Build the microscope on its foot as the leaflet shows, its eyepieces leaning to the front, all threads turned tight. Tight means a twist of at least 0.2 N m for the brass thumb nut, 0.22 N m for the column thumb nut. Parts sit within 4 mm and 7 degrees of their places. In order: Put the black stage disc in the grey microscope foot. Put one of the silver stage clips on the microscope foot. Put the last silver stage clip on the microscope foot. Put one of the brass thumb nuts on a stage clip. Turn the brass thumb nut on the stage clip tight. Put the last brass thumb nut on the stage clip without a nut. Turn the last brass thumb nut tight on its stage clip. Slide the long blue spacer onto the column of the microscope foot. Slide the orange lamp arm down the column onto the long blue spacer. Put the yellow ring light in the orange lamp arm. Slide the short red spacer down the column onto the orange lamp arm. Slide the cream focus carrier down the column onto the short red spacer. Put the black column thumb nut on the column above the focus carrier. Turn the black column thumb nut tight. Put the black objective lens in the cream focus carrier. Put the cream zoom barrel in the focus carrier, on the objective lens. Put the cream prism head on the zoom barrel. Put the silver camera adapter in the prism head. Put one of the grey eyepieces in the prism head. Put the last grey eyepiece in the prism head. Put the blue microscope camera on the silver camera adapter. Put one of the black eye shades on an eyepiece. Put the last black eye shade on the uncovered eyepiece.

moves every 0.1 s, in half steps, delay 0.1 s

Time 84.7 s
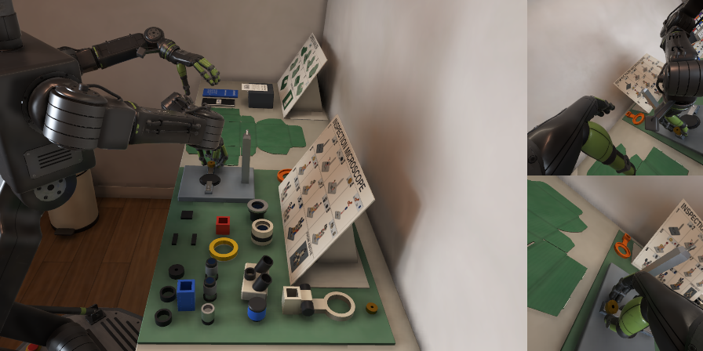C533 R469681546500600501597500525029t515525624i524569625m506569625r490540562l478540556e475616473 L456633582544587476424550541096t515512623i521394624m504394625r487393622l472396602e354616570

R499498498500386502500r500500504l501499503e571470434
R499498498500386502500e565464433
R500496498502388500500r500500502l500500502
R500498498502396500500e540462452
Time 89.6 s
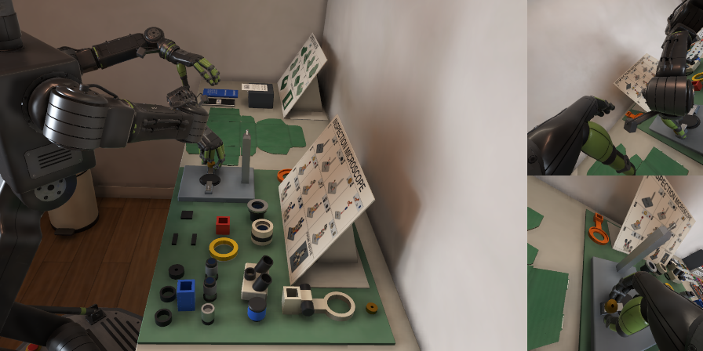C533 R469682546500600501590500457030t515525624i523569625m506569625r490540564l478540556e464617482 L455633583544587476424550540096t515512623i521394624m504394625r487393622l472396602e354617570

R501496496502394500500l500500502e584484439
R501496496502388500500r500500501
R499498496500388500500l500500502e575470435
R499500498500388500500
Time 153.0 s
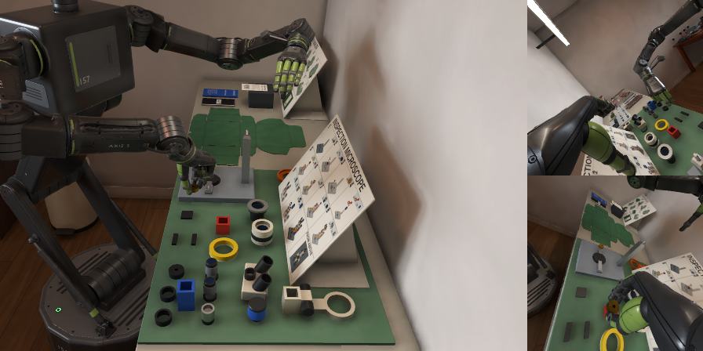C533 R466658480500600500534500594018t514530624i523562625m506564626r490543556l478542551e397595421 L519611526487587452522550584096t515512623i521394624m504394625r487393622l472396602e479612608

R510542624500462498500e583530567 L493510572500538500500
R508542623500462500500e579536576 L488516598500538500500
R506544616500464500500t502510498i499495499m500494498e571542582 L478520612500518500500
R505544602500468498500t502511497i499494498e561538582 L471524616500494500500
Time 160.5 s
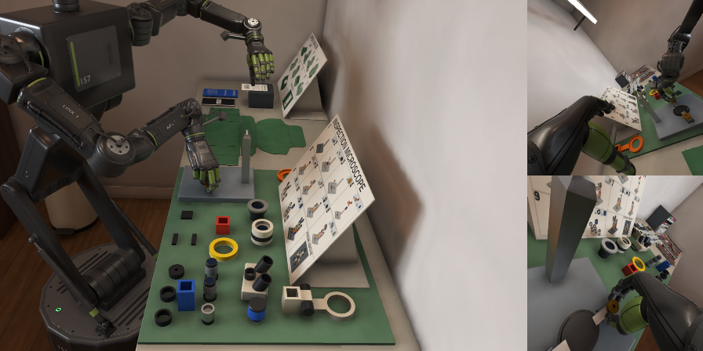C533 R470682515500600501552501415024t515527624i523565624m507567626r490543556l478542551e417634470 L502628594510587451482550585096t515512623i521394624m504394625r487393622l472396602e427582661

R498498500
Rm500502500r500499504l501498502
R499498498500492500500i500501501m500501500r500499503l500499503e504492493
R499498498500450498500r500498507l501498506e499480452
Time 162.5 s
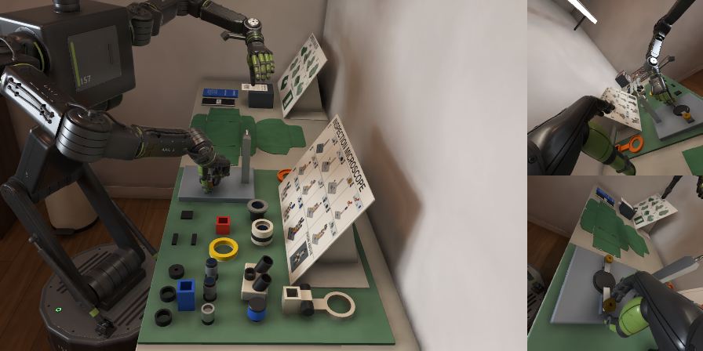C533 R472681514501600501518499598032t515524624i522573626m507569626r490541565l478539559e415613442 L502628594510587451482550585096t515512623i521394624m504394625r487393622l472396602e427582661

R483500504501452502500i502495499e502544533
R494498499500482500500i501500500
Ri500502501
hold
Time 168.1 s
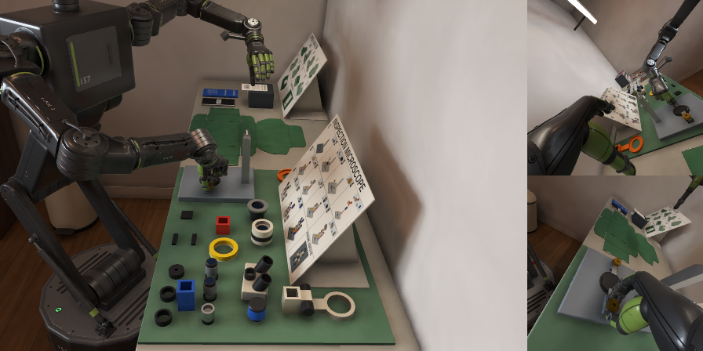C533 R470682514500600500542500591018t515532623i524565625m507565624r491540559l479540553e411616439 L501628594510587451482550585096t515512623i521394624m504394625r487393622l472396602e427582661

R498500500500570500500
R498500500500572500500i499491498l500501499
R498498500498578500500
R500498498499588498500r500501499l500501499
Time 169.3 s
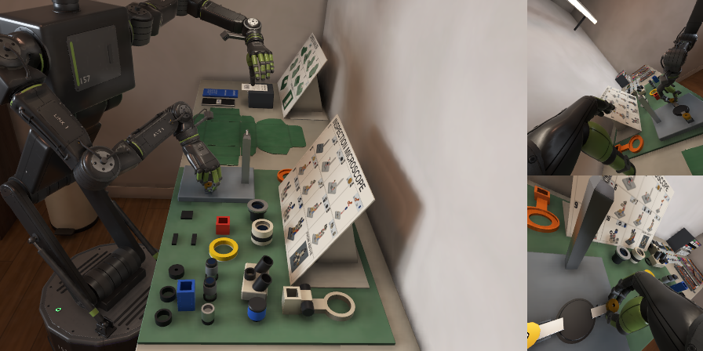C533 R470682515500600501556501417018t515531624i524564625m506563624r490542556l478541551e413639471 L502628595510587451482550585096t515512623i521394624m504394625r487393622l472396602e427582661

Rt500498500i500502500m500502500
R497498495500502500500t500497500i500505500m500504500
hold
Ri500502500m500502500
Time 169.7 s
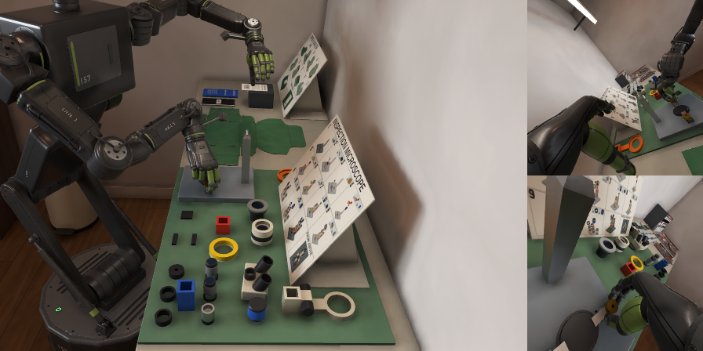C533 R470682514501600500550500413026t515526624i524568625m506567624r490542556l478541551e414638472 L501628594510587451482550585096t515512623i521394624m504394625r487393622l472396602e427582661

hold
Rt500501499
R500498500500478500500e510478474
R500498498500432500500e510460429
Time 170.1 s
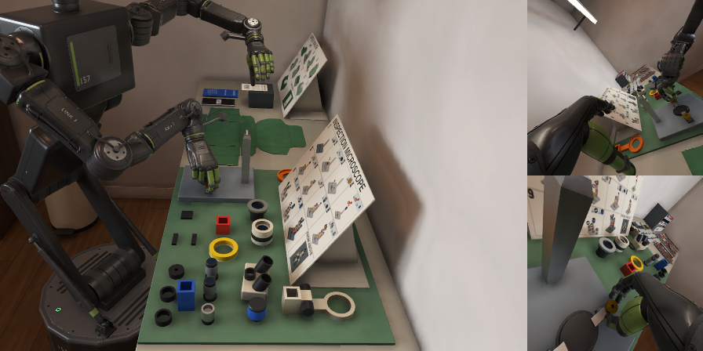C533 R470682515500600501551500414026t515527624i524568625m506567624r490542556l478541551e415637470 L502628594510587451482550585096t515512623i521394624m504394625r487393622l472396602e427582661

R499498496500396500500t500498500i500501500m500501500r500499502l500499502
R497498495502384500500
R497498497502382500500
R498498500502380500500r500500501
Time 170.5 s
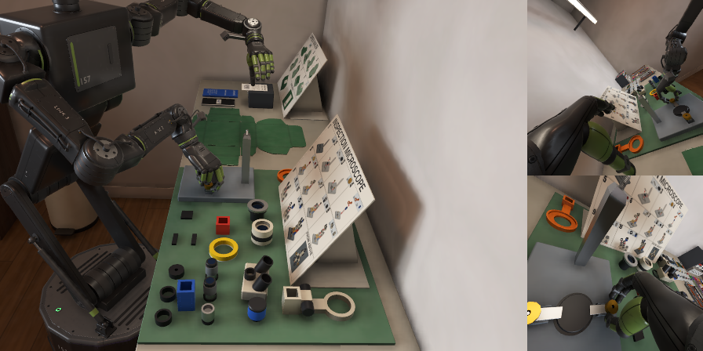C533 R470682514500600500596500471028t515526624i524569625m506568624r490541558l478540553e411628449 L502628594510587451482550585096t515512623i521394624m504394625r487393622l472396602e427582661

R498496501502386499500r500500502l500500502e486434429
R498496500502396499500t500499501m500501501r500500504l501499504
R498498500502406500500l500500503
R498498500502420499500r500500504l500500503
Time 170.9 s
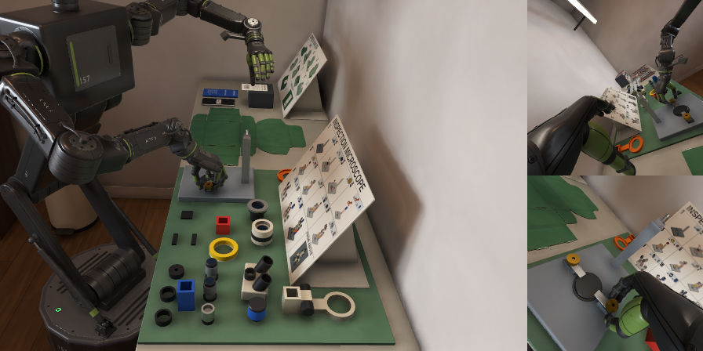C533 R470682514499600499583501556030t515524624i524569625m506569625r490541562l478540556e411613438 L502628594510587451482550585096t515512623i521394624m504394625r487393622l472396602e427582661

R500494500502436499500i500501500r500500502l500500502
R498496500502444500500r500500502
R498496501502446500500i500499500r500500502l501500501
R498496500502444499500t500503499m500499499r500499502l501499502
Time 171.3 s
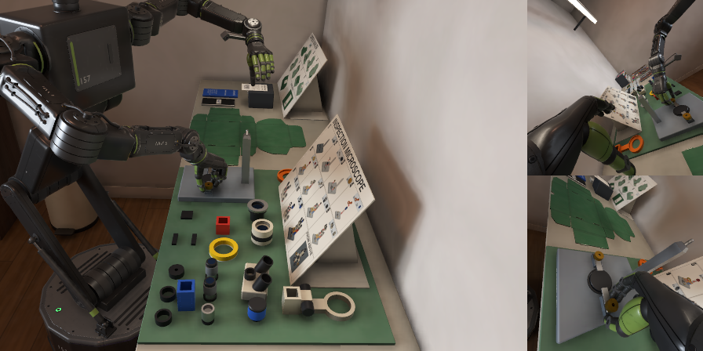C533 R470682514500600500551500586030t515524624i524570625m506569625r490541564l478540558e415604439 L502628594510587451482550585096t515512623i521394624m504394625r487393622l472396602e427582661

R498496500502436499500t501510498i499497500m500496499r500499500l501500500e497558520
R498496501502432500500t500503500i500499500m500499500r500499501l500500501e495580532
R496498501502434500500t501509498i500496499m500496499r500500499l500500499e502570544
R498498500500458498500t500496501i500499500m500501501r500500501l500500501
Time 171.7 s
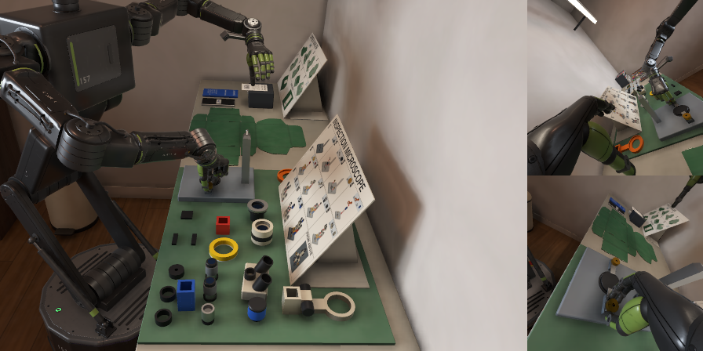C533 R470682514500600501507499600023t515529624i524568625m506567625r490540565l479539559e414617444 L502628594510587451482550585096t515512623i521394624m504394625r487393622l472396602e427582661

R498498500500484498500
Rt499494501i500501501
Rt499497500
Rt500499500
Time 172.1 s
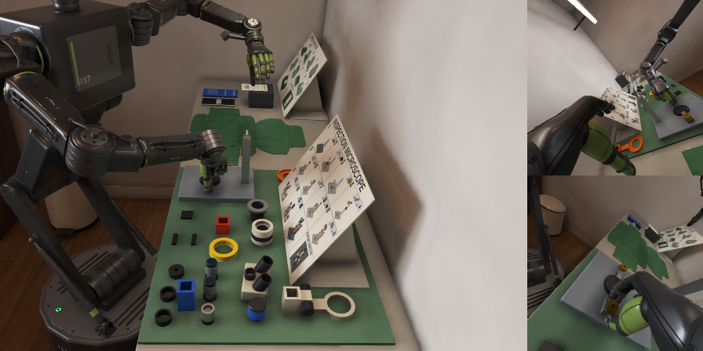C533 R471682514500600501499499600028t515525624i524568626m506567625r490540566l479539560e415618446 L502628594510587451482550585096t515512623i521394624m504394625r487393622l472396602e427582661

Rt500501500
hold
R499498498
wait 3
R496498499500504500500t500505500i500494500m500495500
R496498499500506500500
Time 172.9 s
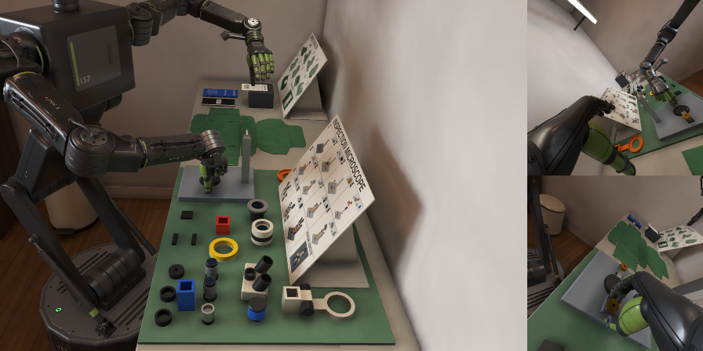C533 R471682514500600501501499600025t515527624i524567626m506567625r490540566l479539560e415618445 L502628594510587451482550585096t515512623i521394624m504394625r487393622l472396602e427582661

Rt500505500i500496500m500495500
R497498497500506500500t500504500i500500499m500500499
R497498497498532500500t500504499i499495499m500497499
R497500497498558500500t501512496i499490497m500493497r500500498l500500498
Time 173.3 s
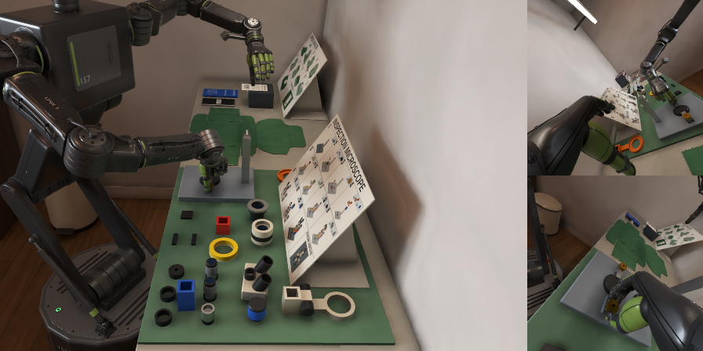C533 R470682514500600500512500599020t514531625i524566626m506565626r490540566l479539560e413618443 L502628594510587451482550585096t515512623i521394624m504394625r487393622l472396602e427582661

R497500497500572500500t502514495i499489497m500491496r500500497e475500467
R497500497500574500500t503516495i498489497m500490496l501500497
R497500497500572500500t504517494i498488496m500490496r500500497
R497498497500572500500t504519494i497487496m500489496r500500497l501501498e481524495
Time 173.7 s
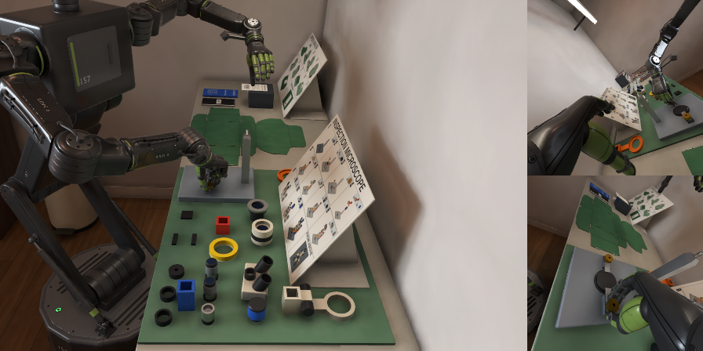C533 R470682514500600501555499584017t514532624i524564626m506564625r490540563l479539557e408618437 L502628594510587451482550585096t515512623i521394624m504394625r487393622l472396602e427582661

R497500497498578500500l500500498
R499498498498586500500m499489496r500500497l500500498
R499498498498594500500l500500498
R499498498498606500500
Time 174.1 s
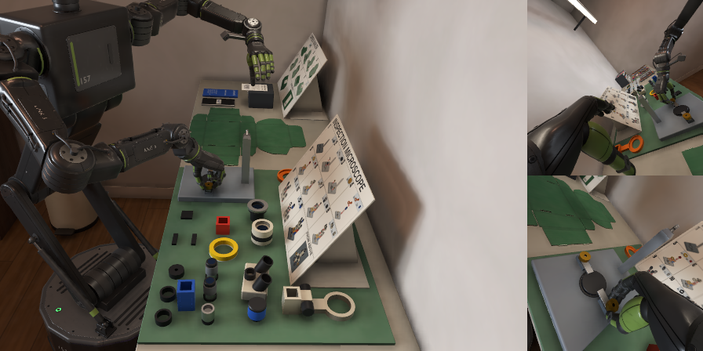C533 R470682514500600501595500531017t515532624i524564626m506562625r491540560l479540554e404629442 L502628594510587451482550585096t515512623i521394624m504394625r487393622l472396602e427582661

R499498498498614500500t502519493m500491496r500501497l500501498
R499498498498618500500t502516494i498488496m500493497l500501498e520552599
R499498496498618500500t501514495i499490497m500495498
R499498498498616500500r499501499l500501499e537512605
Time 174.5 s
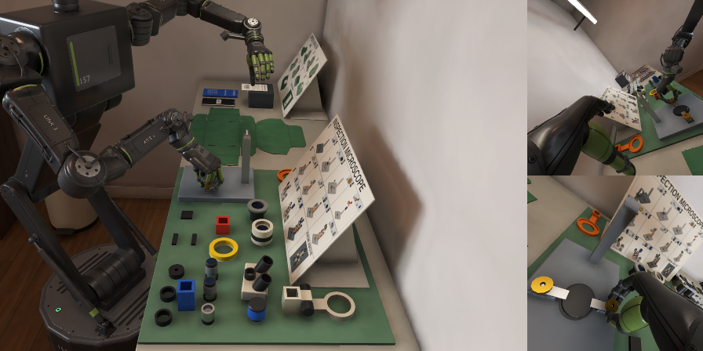C533 R470682514500600501591500458017t516531624i524563625m506562625r491541557l479541552e407641461 L502628594510587451482550585096t515512623i521394624m504394625r487393622l472396602e427582661

R497498497498606501500t501511497i499494498m500497499e553478582
R497498497498564501500t501503500i499499500m500499500r500500501
R497498495498522500500t501499500i499502500m500501500r501499501l500499501
R497498495t501497500i500504500m500503500
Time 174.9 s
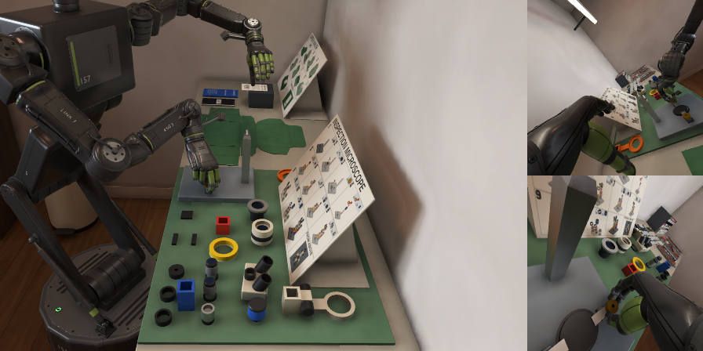C533 R470682514500600500550500414019t515529624i524563626m506562625r490541557l478542552e414639472 L502628594510587451482550585096t515512623i521394624m504394625r487393622l472396602e427582661

Rt500496500i500506500m500506500
Rt499496500m500506500r500499502l500500502
Rm500505500r499500506l501498503
Rt499499500r499500505l501499505
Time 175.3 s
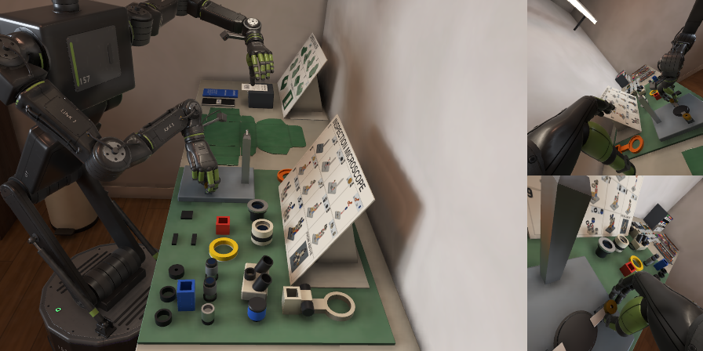C533 R470682514500600500550500413029t515524625i524569626m506568625r491540559l478541553e414639472 L502628594510587451482550585096t515512623i521394624m504394625r487393622l472396602e427582661

R498496500500488500500r499500504e509484486
R500496500502446500500r500500502l500500503e512462441
R499498498502406500500r500500502
R497500495502386500500r500500502l500500502
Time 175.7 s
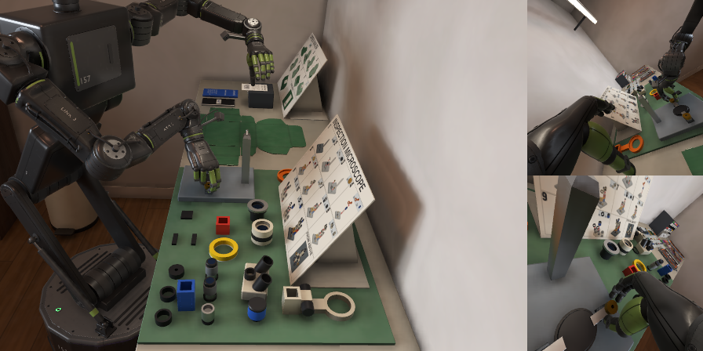C533 R470682514500600500578500437031t515524625i524570626m506570625r490540564l479539558e414633461 L502628594510587451482550585096t515512623i521394624m504394625r487393622l472396602e427582661

R497500497500382500500r500500502
R496498499500380498500
R498496501502382499500e484436420
R498496501502394500500
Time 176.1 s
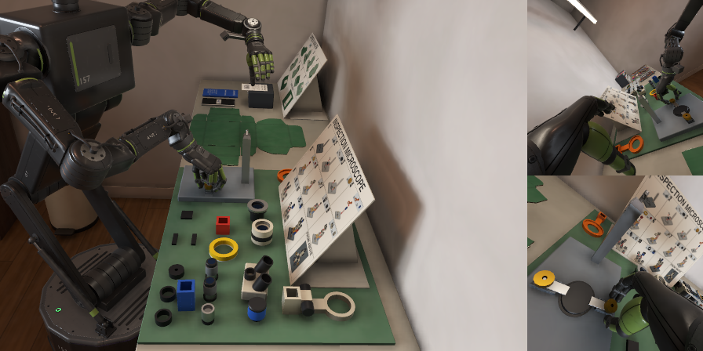C533 R470682514500600500600500508031t515524625i524570626m506570625r490540566l479539559e409623442 L502628594510587451482550585096t515512623i521394624m504394625r487393622l472396602e427582661

R498496500502404500500
R498498500502414500500e521424482
R498496500502430499500
R498496500502442499500
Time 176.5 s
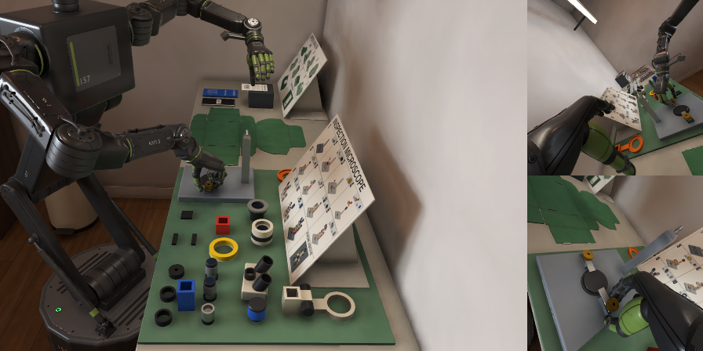C533 R470682514500600499569500572032t515524625i523571626m506570625r490540566l479539560e413608437 L502628594510587451482550585096t515512623i521394624m504394625r487393622l472396602e427582661

R498496500502444500500
R496498501502442500500t500502499e509510514
R493498503502438500500t501508498i500493498m500497499r500500499l500500499e496554518
R489498504501432502500t501515496i500489497m500494498r500500497l500500497e493578529
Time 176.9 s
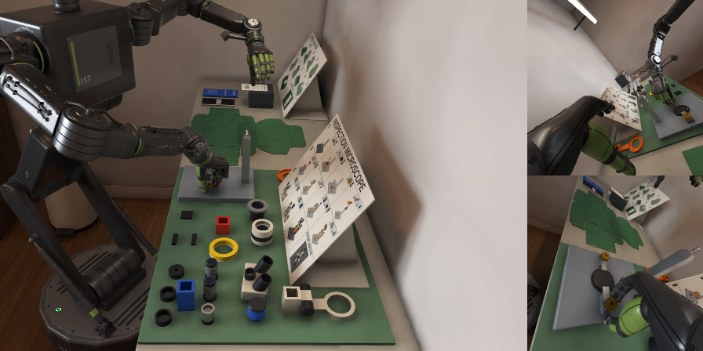C533 R472682513502600500534500594030t515526624i522574626m506569625r490540566l479539559e414609440 L502628594510587451482550585096t515512623i521394624m504394625r487393622l472396602e427582661

R485498505501430502500t502518495i501487497m500492497l501500497e500574543
R494496501502452500500r500500497e506544536
Ri500493499m500496499r500500497l501501498
R496498499500520500500t502513496i499492498m500495499l501501498
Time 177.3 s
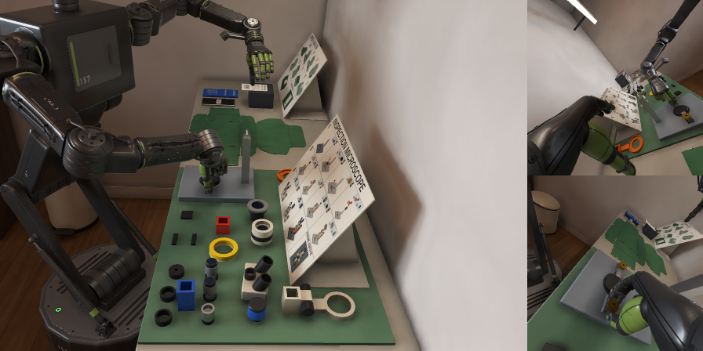C533 R471682514500600501501499600018t515533622i523566624m506565623r490540562l479540556e414619446 L502628594510587451482550585096t515512623i521394624m504394625r487393622l472396602e427582661

R496498499498554500500r500500497l500500498
R494500499498572500500t502514496i499491498m500494498r500500497l500500498
R497500497498576500500t503511497i499493499m500495499l500500498e478498472
R497500497500574500500t504513496i499492498m500494498r500501497l500501498
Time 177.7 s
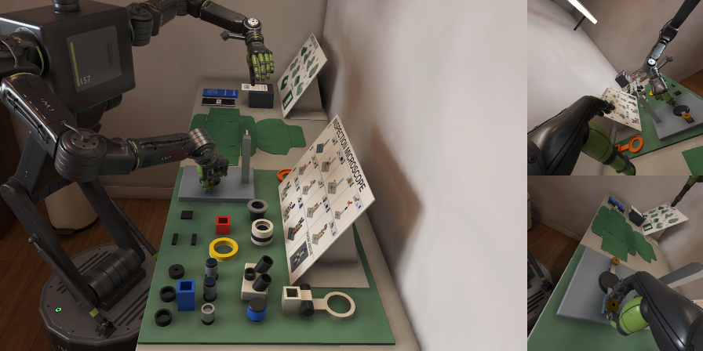C533 R470682514500600500545500589017t514533623i523566625m506565624r490540559l479540553e409618439 L501628594510587451482550585096t515512623i521394624m504394625r487393622l472396602e427582661

R496500499500572500500t504515495i499490497m500493497l500501498
R496502499500576500500
R498500500500586500500m500493498r500501499l500501499
R499500498498594500500t503516495l500501499
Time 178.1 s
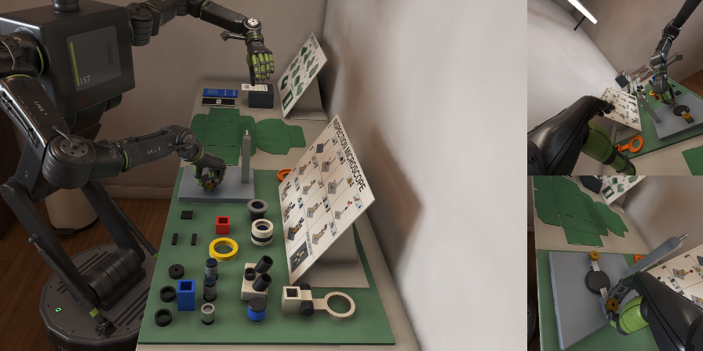C533 R470682514500600501586500551017t515533623i524566625m507564624r490541557l478541552e405625439 L502628594510587451482550585096t515512623i521394624m504394625r487393622l472396602e427582661

R498500500498604500500r499501499
R500500500498614500500
R500500498498618500500
R500500498498620500500t503517494m499496498r500502500e521546612
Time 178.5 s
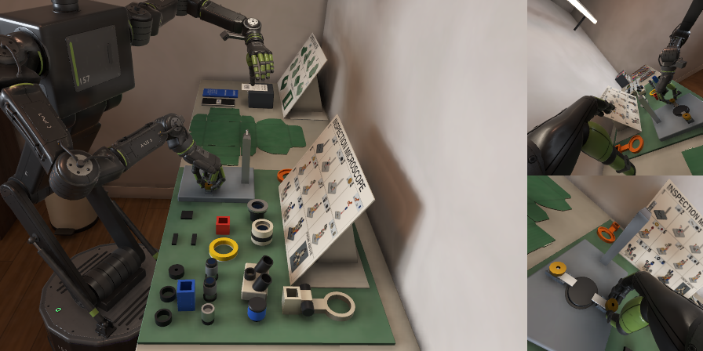C533 R470682514500600501599500484017t515532623i524565624m507563624r490542556l478542551e405639454 L501628594510587451482550585096t515512623i521394624m504394625r487393622l472396602e427582661

R500500498498620501500e536520611
R499500498498614501500t503515496i499494499m500497499r500501500e552486594
R499498496498576501500t501506499i499498500m500499500r500499500e542476557
R499498494498530501500t500499500i500501500m501501500
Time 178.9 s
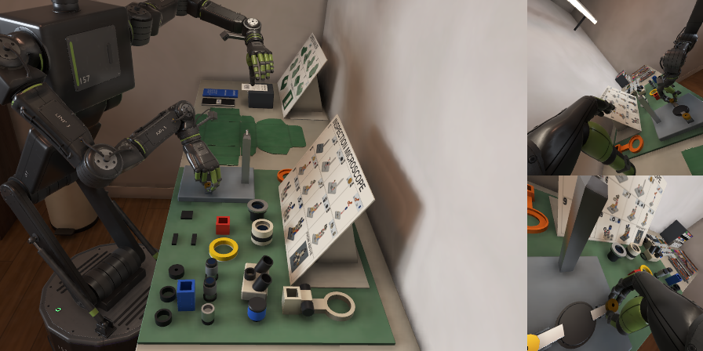C533 R470682515501600501553501415018t515531624i524565625m506563624r490543556l478542551e413640472 L502628595510587451482550585096t515512623i521394624m504394625r487393622l472396602e427582661

Rt500497500i500503500m500503500
hold
Ri500502500
Ri500499500
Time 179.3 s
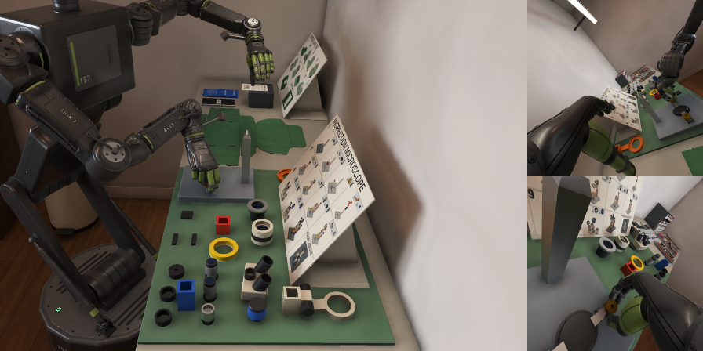C533 R470682514500600501550501414025t515527624i524567625m506566624r490542556l478542551e413639472 L501628594510587451482550585096t515512623i521394624m504394625r487393622l472396602e427582661

hold
R498498500500494500500t501501499
R500498498500456498500e511470453
R500498498500412498500
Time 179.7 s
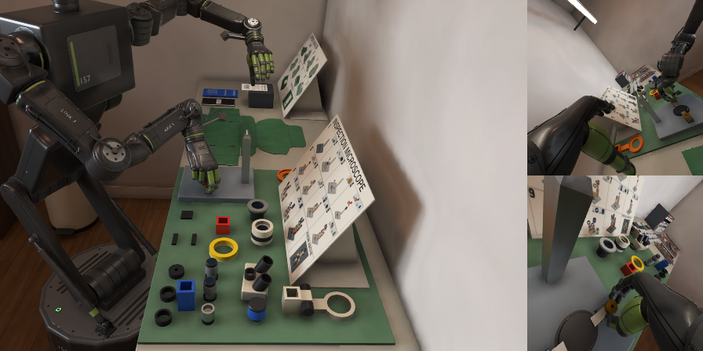C533 R470682514500600501555501417024t515528623i524566625m506566624r490542556l478542551e414637468 L502628594510587451482550585096t515512623i521394624m504394625r487393622l472396602e427582661

R497500495500388500500
R497500497500382500500
R497498497500382500500t499502500
R498496500502382500500e484438418
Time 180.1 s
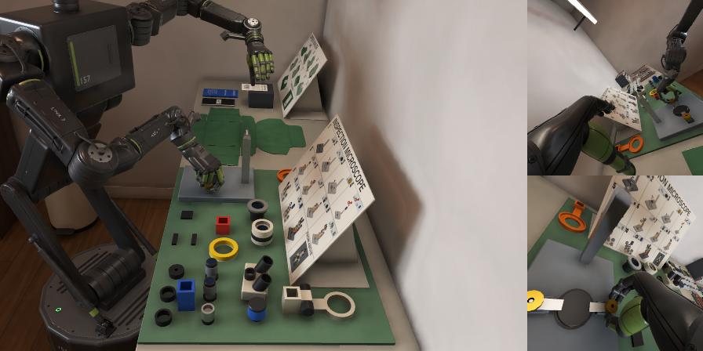C533 R470682514500600500600500492024t516528623i524566625m506566624r490542556l478542551e410628447 L501628594510587451482550585096t515512623i521394624m504394625r487393622l472396602e427582661

R498498501502390500500t499499500m500501500l500500501
R496498501502400500500e508426459
R496496499502412500500
R498496500502426500500
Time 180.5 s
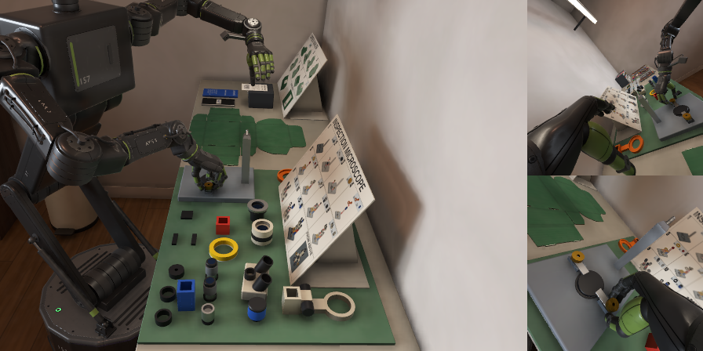C533 R470682514500600499579501562026t515527623i524568625m506567624r490542556l478542552e411613437 L502628594510587451482550585096t515512623i521394624m504394625r487393622l472396602e427582661

R498496500502438499500i500499499r500499501l500499501
R496496501502444500500i500497499
R494498501502442500500t500497501i500499500m500502501r500498510l501497508
R491498504502436500500t500503500i500495499m500500501r500499508l501498507e502538519
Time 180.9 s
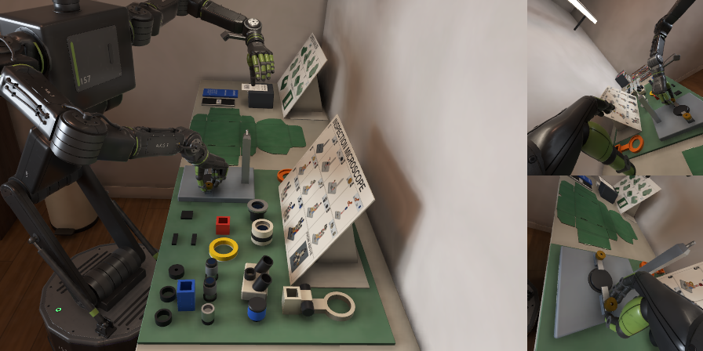C533 R471682513501600499550500586028t515527623i523571625m506567624r490541557l478541552e415606439 L502628594510587451482550585096t515512623i521394624m504394625r487393622l472396602e427582661

R487498505501432502500t501511498i500491498m500496499r500500504l501499503e498566528
R484498507503430503500t502519495i501487497m500491497r500500497l501501498e501568539
R494496501504448501500t502516495i500490498r500500497e505550538
R496498501502476500500t501509498i500492499m500495499r500500497l501501498
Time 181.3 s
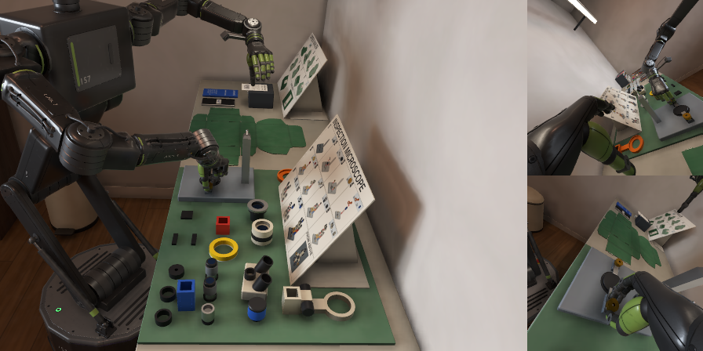C533 R471682514501600501506499600018t515533622i523567624m506565624r490540562l479540556e414618445 L501628594510587451482550585096t515512623i521394624m504394625r487393622l472396602e427582661

Rt501505499i499495499m500497499r500500497l500501498
Rt501503500i499497500m500498500l500500498
Rt501500500i500499500m500501500r500501497l500500498
R496498499t501507498i500495499m500498499l500501498
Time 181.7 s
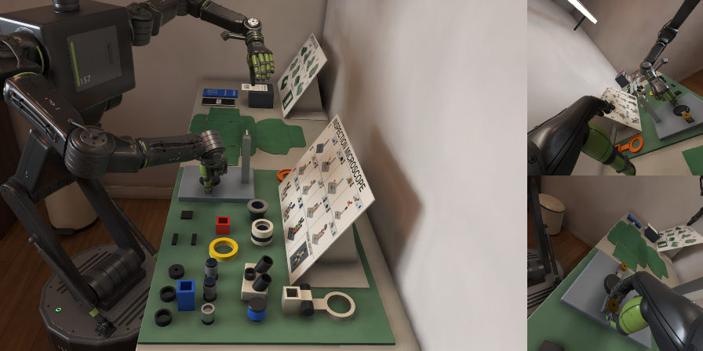C533 R471682514501600501500499600019t515531623i523566625m506565624r490540559l479540554e414619445 L502628594510587451482550585096t515512623i521394624m504394625r487393622l472396602e427582661

R496498499498504501500t502515495i499491497m500494497
Rt502516495m500493497r500501499l500501498
R498498500500504500500t503516495i499489497m500491497
R496498499500522500500r500501499
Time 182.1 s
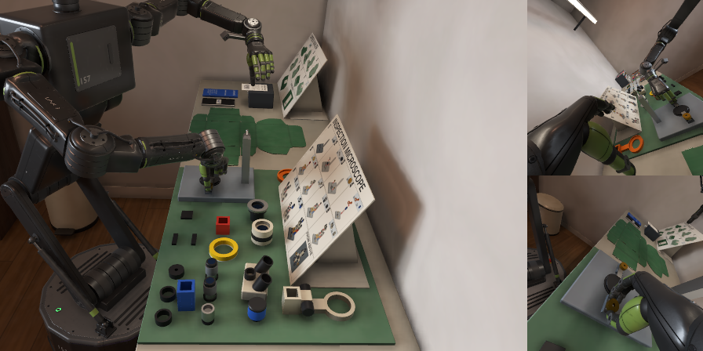C533 R471682514500600500502500600018t515533623i523565625m506564624r490542557l478542551e415618445 L502628594510587451482550585096t515512623i521394624m504394625r487393622l472396602e427582661

R496498499500550500500t503516495r499501499
R497500497500568500500m499492498
R497500497498574500500t504517494e476496470
R497500497498574500500
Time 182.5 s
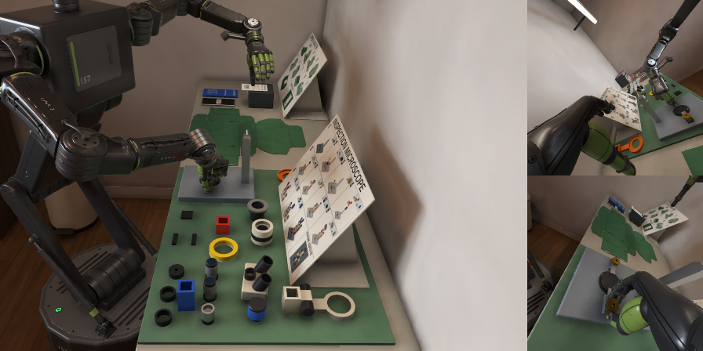C533 R470682514500600500538500592017t514533623i524565625m506564624r490542556l478542551e410617439 L502628594510587451482550585096t515512623i521394624m504394625r487393622l472396602e427582661

R496500499500572500500
R496500499500574500500
R498500500499582498500
R498500500499592498500
